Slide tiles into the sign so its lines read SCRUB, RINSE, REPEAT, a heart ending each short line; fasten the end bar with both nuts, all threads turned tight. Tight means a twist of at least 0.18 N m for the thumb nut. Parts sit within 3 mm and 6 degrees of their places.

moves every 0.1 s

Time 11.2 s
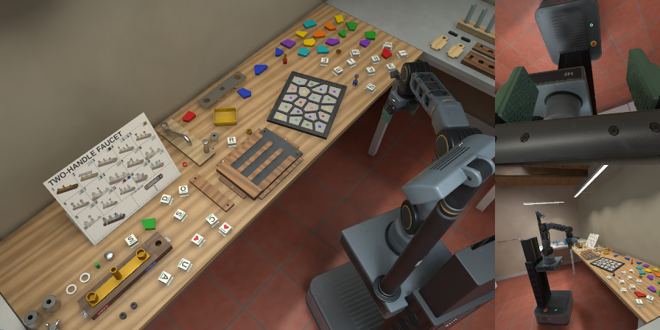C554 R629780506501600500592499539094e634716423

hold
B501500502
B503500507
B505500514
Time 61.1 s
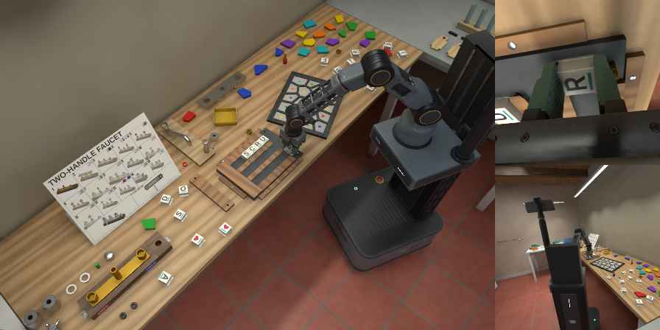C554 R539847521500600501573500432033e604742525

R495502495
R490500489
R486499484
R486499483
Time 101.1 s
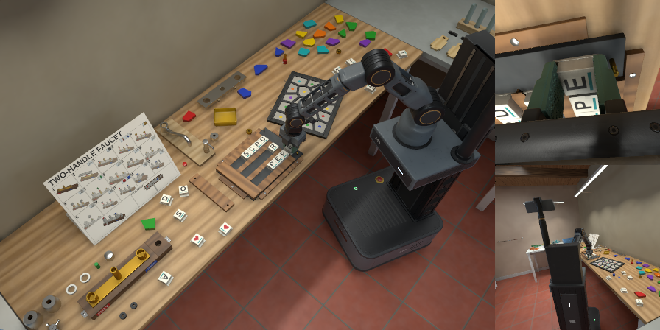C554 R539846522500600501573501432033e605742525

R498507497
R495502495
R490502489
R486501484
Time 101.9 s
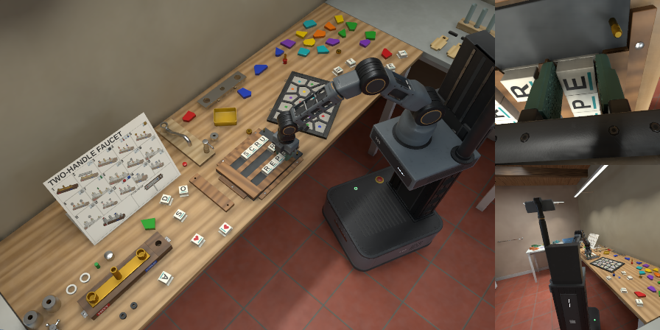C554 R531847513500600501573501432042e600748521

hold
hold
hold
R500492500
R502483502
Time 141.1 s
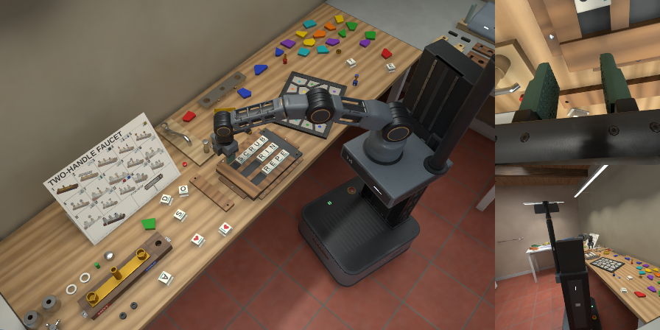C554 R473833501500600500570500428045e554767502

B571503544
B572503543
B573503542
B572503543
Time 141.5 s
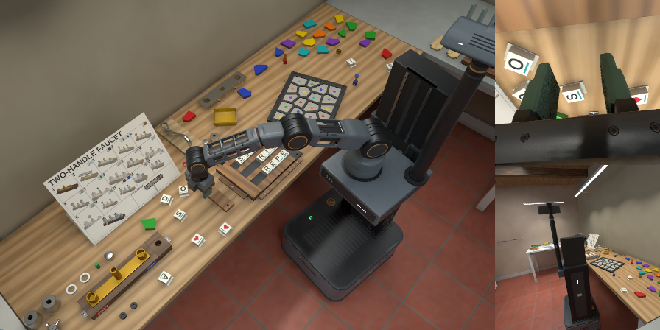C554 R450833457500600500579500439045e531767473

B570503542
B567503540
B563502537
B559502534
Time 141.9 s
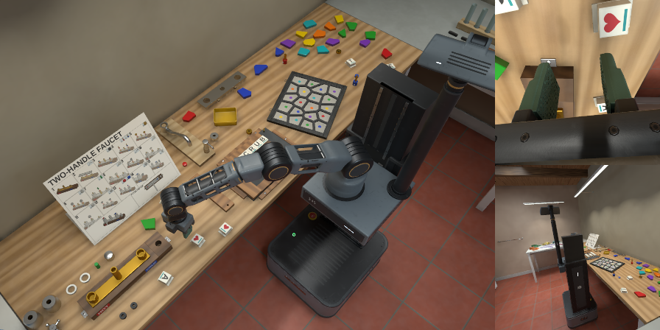C554 R435834417500600500586500449045e514767444

B554502532
B547502529
B540501523
B532501517
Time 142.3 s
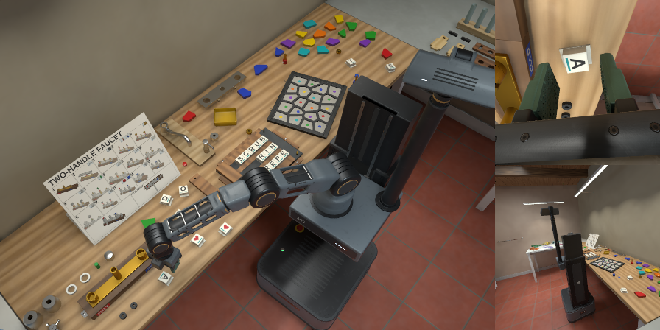C554 R427834388500600500590500457045e504767421

R500500502 B524501513
B516501510
hold
hold
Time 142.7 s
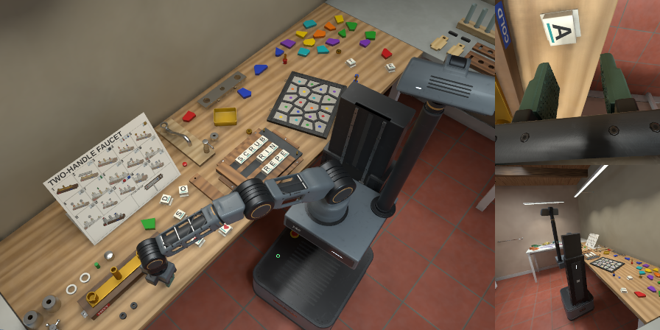C554 R425834378500600500591500459045e501767413

hold
hold
hold
hold
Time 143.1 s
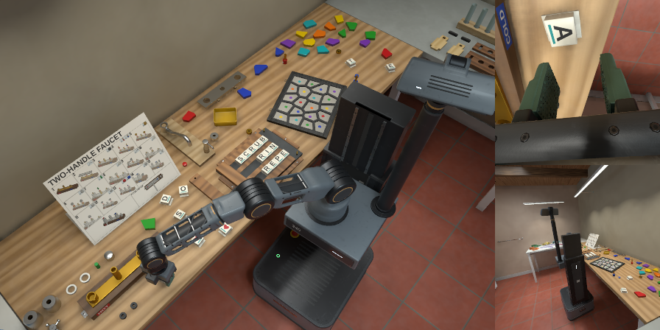C554 R425834379500600500591500459045e501767414

hold
hold
hold
R495509510500503500500 B500500500
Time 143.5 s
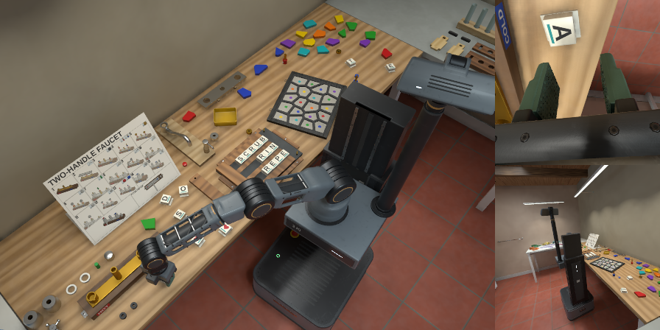C554 R425834379500600500591500459045e501767414

R491519519500506500500
R492525516
R497524505
R500523500
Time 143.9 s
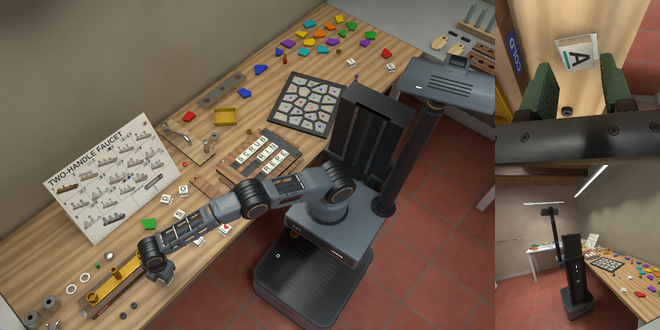C554 R423843384500600500589500455045e498771416

R500522500500500500493
R500516500
R500508500
R500502500
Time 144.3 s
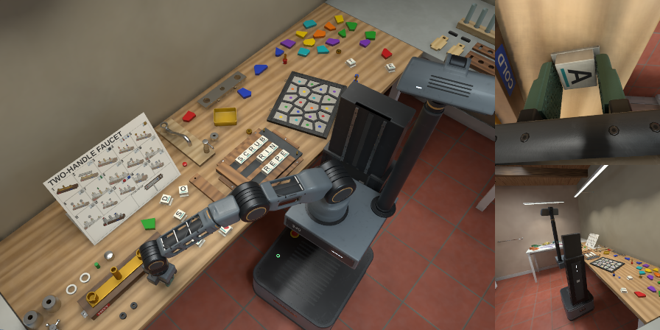C554 R423849384500600500589500455038e497774415

hold
hold
R500500500500500500484
hold
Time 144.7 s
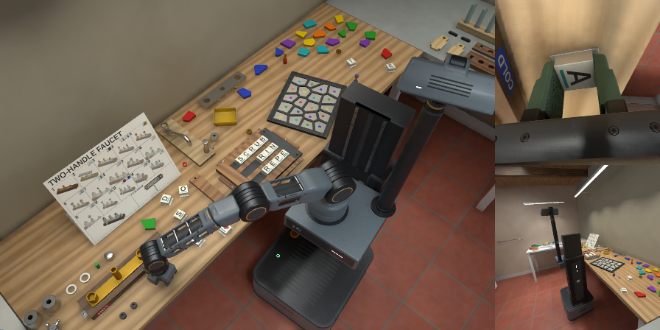C554 R423850384500600500589500455033e497774415

hold
hold
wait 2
R500492500
R501482501500499500500
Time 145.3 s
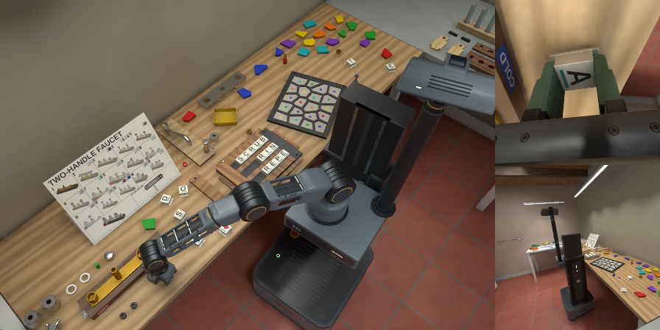C554 R423847384500600500589500455033e498774415

R508468508500492500500
R516461518500484500500
R527464531500477500500
R537475542500473500500
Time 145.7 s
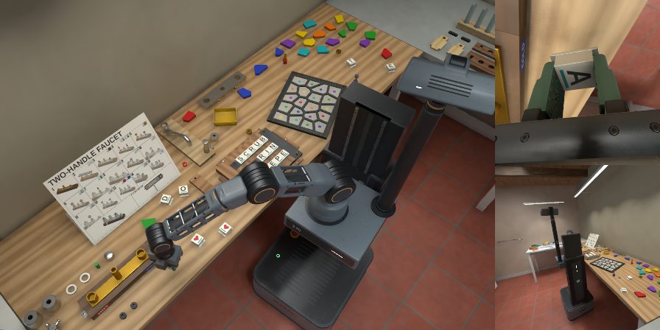C554 R431833393500600500598500479033e504755420

R543487548500472500500
R545495550501472500500
R545500550501472500500
R545501550501472499500
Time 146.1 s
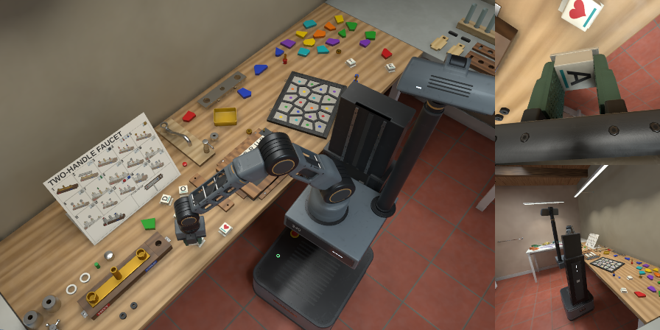C554 R450831414499600500598501520033e517735431

R545501551501472499500
R543501551501472500500
R542500553500472500500
R540500554501472499500
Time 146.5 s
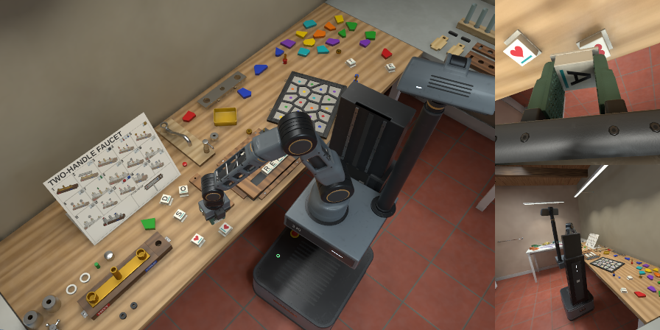C554 R468831435499600499582501557033e530725441

R537501556501471499500
R533501557501471500500
R527500560501472500500
R522500563501472500500
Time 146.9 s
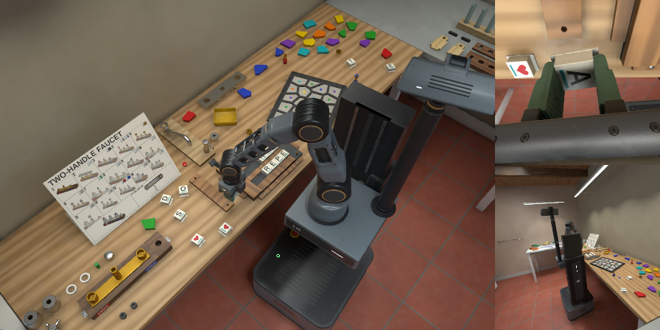C554 R482831459499600499552501586033e540720449

R519500564501472500500
R519500565501471500500
R523500563501471500500
R528501561501472499500
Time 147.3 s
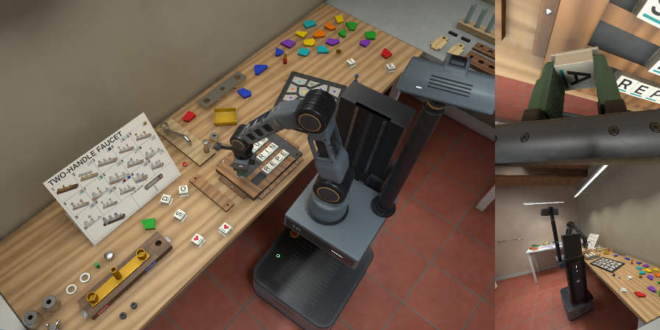C554 R492831486499600499512501599033e544720457

R534500558501472499500
R538500555501472500500
R544500550501472500500
R549500545502472500500
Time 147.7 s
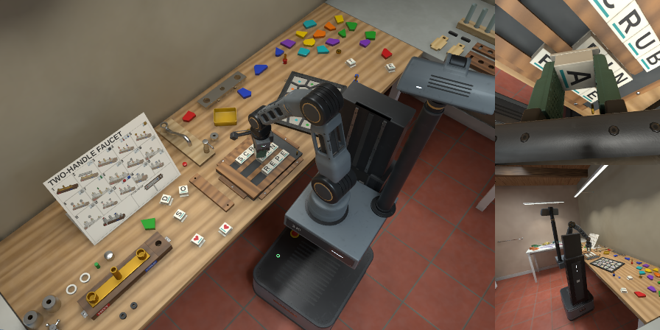C554 R509831507499600499472501596033e549720464

R555501538502471499500
R558503531501472499500
R554511525501473499500
R546519520501476499500
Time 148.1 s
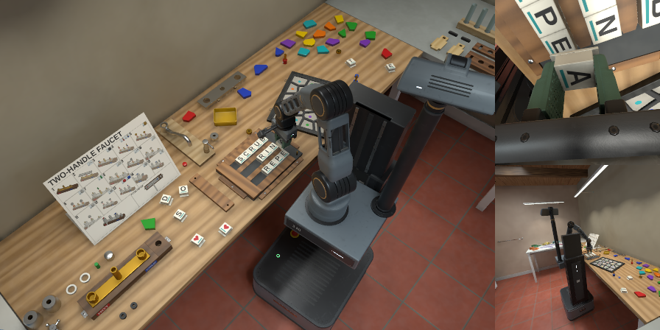C554 R533834519499600500437500577033e556719467

R531521514500483499500
R517517508500489499500
R507510504
R502504501500498500500
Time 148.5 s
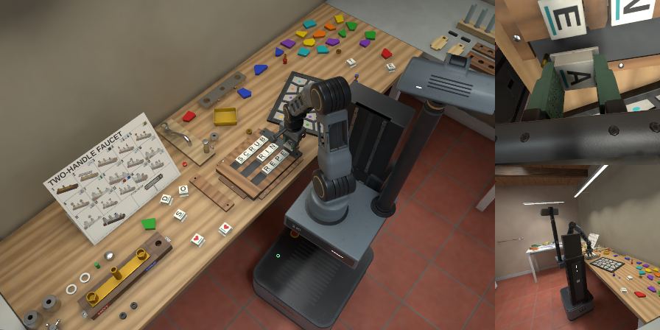C554 R539840522500600500427500568033e557722474

hold
hold
R500509499
R500518497501500499500
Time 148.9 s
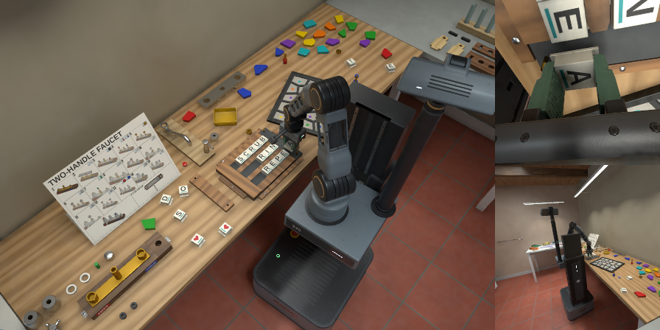C554 R539843521500600499426500568033e556722475

R500519497
R499513498
R498506498
R495502495
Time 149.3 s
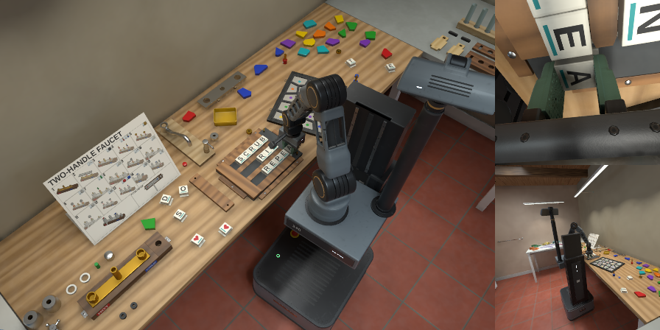C554 R539847521501600500426500568033e554724479

R490502489
R486501484
R485500483
R487500485499500500512
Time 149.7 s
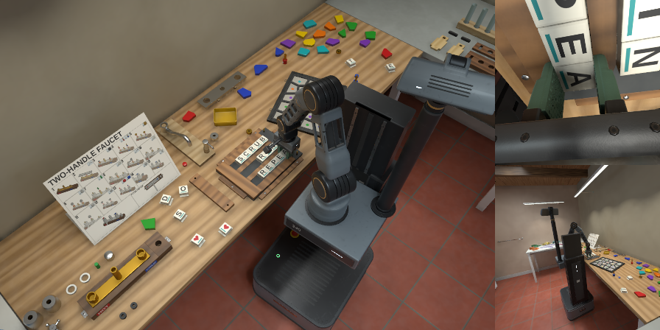C554 R534847515501600501426500568033e552723476

R493500491
hold
hold
hold
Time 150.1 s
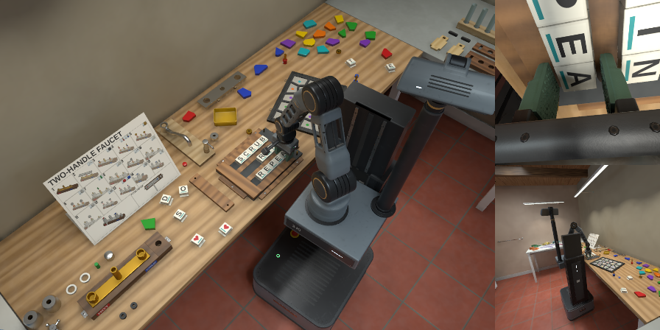C554 R532847513501600500426501568045e551723476

hold
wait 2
R499492500
R497483499
R487473496
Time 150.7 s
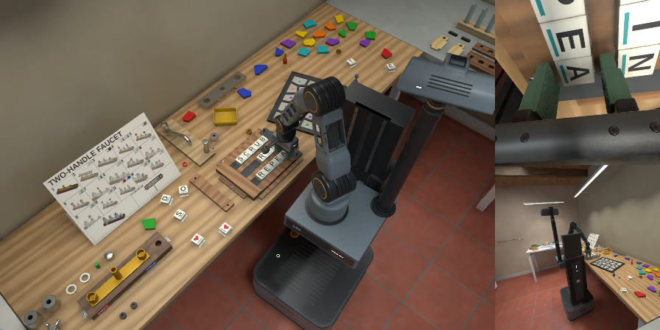C554 R532844513501600500426501568045e552722473

R474468493500499500500
R458475489500498500500
R446487485500498501500
R442497477500498500500
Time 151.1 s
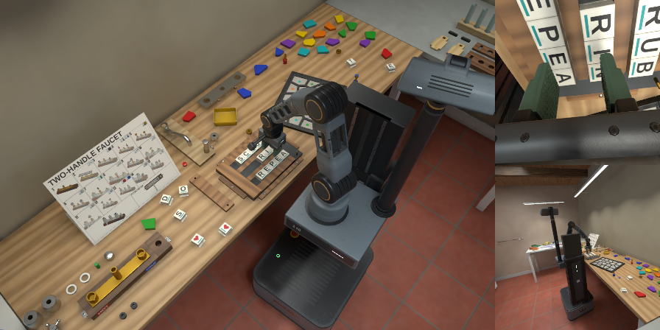C554 R515834509501600500425500566045e551720465

R445500468499498500500
R453500457499498501500
R460500450499498501500
R467501446500498501500
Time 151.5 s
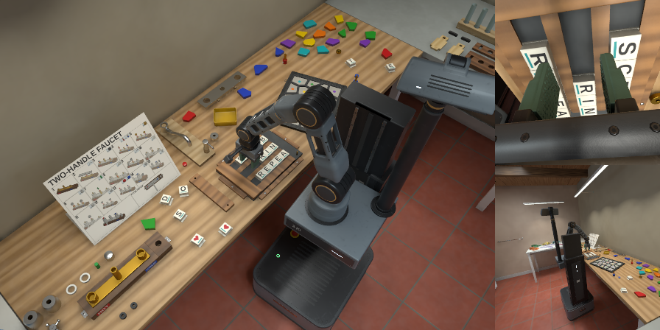C554 R495833492501600500423501564045e543721461

R471501443500498501500
R475501440499497501500
R478500440
R476501440499498500500
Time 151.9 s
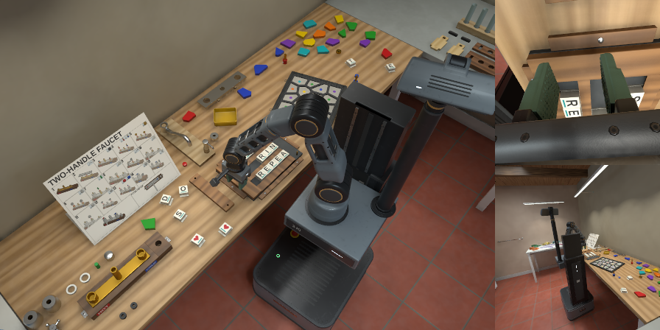C554 R483833468500600501421500561045e539721453

R472501442499498500500
R468501445499498500500
R464501447499498500500
R460501448499498500500
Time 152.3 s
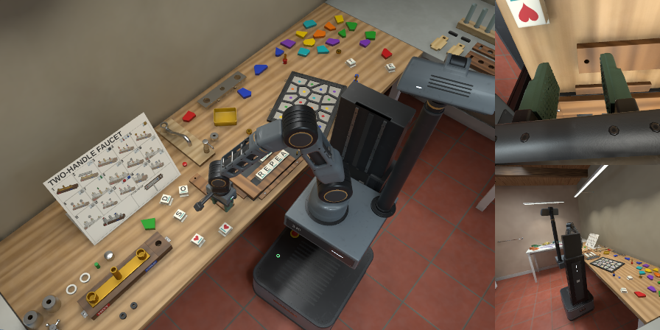C554 R472833447501600501419500559045e531724445

R459501450499498501500
R461503454499498501500
R466506460499498500500
R475510472
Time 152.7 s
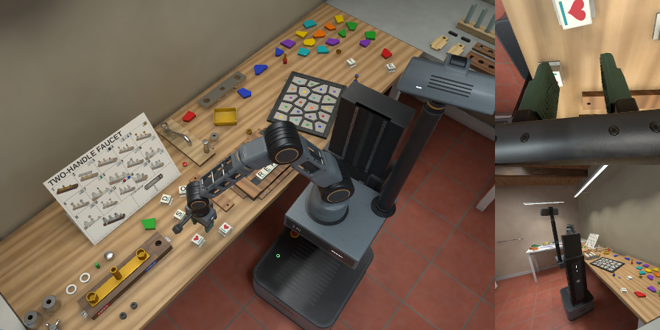C554 R453834425501600500418500557045e520732437

R486512484
R494508494500499501500
hold
hold
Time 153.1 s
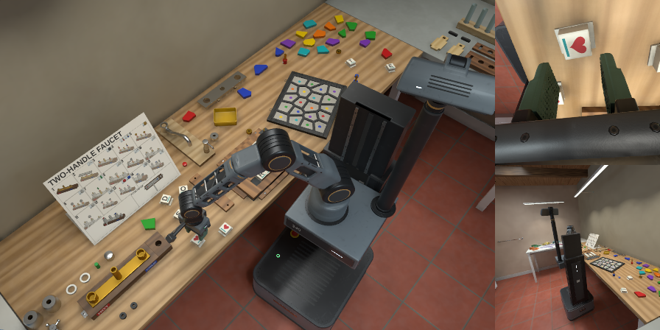C554 R449837421500600500417500556045e516736435

hold
R499512499
R499524498500499500500
R499528498
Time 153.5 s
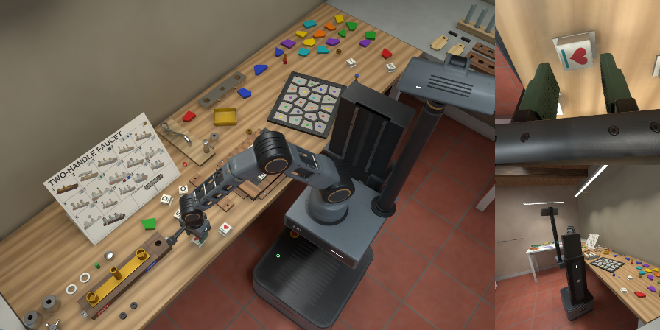C554 R449844421500600500416500555045e514738434

R499523499500499500493
R500515500
R500508500
R500503500
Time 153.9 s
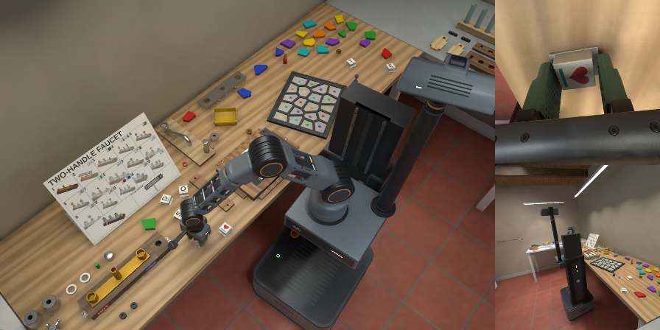C554 R449850421500600500416500554038e510741433

hold
hold
R500500500500500500484
hold
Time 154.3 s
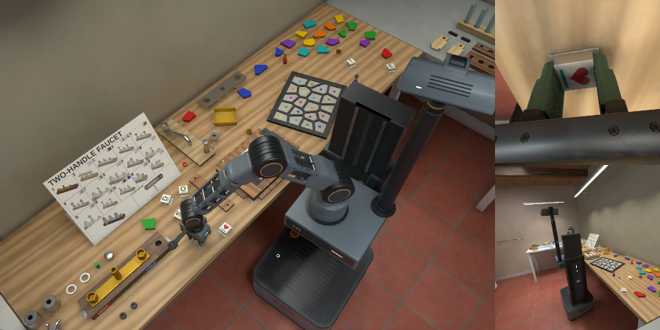C554 R449850420500600500416500554034e510742433

hold
hold
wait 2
R500492500
R501483501
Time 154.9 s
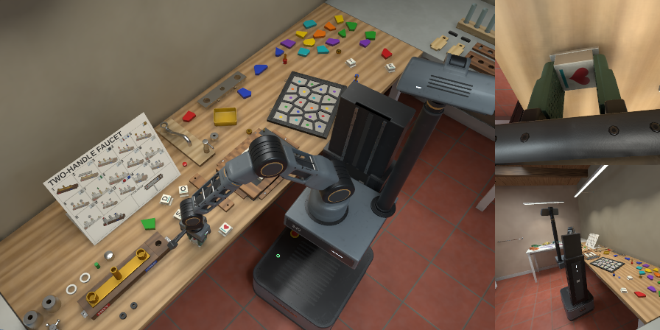C554 R449847420500600500416500554033e511741433

R506470509
R511462519500501500500
R519465534500502500500
R526475545500502500500
